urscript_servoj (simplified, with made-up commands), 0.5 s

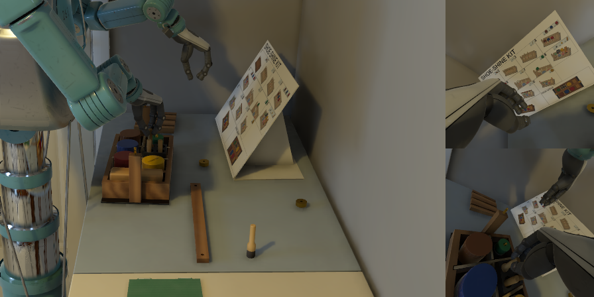R joints 35 -1 -91 88 -3 -64 59, 294 159 108, 8 4 -100, 76 65 9, 2, tips 15 38 123, 24 55 125, 6 54 125. L joints 6 40 -17 122 14 -84 48, 417 310 214, 0 0 -100, -96 -30 0, 13, tips 15 -33 124, 24 -61 125, 6 -61 125. Torso joints 457. Base. Camera 325 -1461 800, 9 91 -41, 100 -8 5
right: servoj([0.6115, -0.0196, -1.5933, 1.5384, -0.0492, -1.1226, 1.0232])
right: rq_move(251)
right: set_thumb([0.015, 0.038, 0.123])
right: set_index([0.024, 0.055, 0.125])
right: set_middle([0.006, 0.054, 0.125])
left: servoj([0.1084, 0.7030, -0.2927, 2.1353, 0.2444, -1.4588, 0.8425])
left: rq_move(220)
left: set_thumb([0.015, -0.033, 0.124])
left: set_index([0.024, -0.061, 0.125])
left: set_middle([0.006, -0.061, 0.125])
set_torso([0.457])
set_base([0.000, 0.000, 0.0000])

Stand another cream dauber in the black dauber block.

right: servoj([0.6036, -0.0286, -1.6137, 1.4735, -0.0703, -1.0667, 1.0518])
right: rq_move(241)
right: set_thumb([0.015, 0.036, 0.123])
right: set_index([0.024, 0.058, 0.125])
right: set_middle([0.006, 0.056, 0.125])
left: servoj([0.1089, 0.7033, -0.2922, 2.1360, 0.2453, -1.4597, 0.8423])
left: rq_move(221)
left: set_index([0.024, -0.061, 0.126])
left: set_middle([0.006, -0.060, 0.125])
set_base([0.000, 0.000, 0.0002])
